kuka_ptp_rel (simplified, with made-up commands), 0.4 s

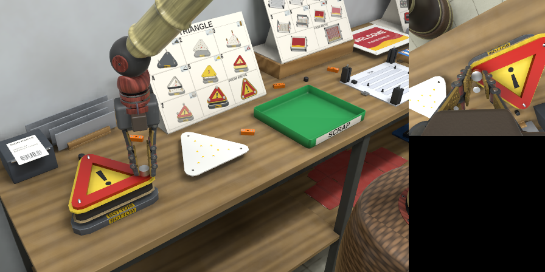R joints -31 29 28 78 0 45 -126, 583 333 100, -1 0 -100, 39 92 -1, 24. Torso joints 228. Base. Camera -140 688 709, 67 -50 -55, -60 -80 -1

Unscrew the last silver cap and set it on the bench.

PTP_REL {A1 -0.12, A2 -0.27, A3 0.22, A4 0.19, A5 -0.30, A6 -0.42, A7 -24.90}
GRIP(38.7)
